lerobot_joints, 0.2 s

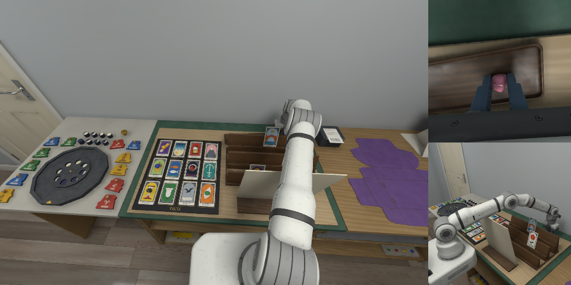R joints 20 74 47 0 58 163, 745 -252 29, 0 0 -100, -6 -100 0, 21. Torso joints 594. Base. Head 0 48. Camera 3 150 803, 67 0 -74, 0 -100 0
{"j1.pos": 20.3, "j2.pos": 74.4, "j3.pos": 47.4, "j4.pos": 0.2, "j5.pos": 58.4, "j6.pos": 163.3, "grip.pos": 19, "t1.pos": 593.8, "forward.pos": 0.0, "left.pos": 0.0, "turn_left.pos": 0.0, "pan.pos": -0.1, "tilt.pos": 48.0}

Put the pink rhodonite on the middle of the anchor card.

{"j1.pos": 20.3, "j2.pos": 74.2, "j3.pos": 47.4, "j4.pos": 0.2, "j5.pos": 58.6, "j6.pos": 163.4, "grip.pos": 12, "t1.pos": 593.8, "forward.pos": 0.2, "left.pos": 0.0, "turn_left.pos": 0.0, "pan.pos": 0.1, "tilt.pos": 47.9}
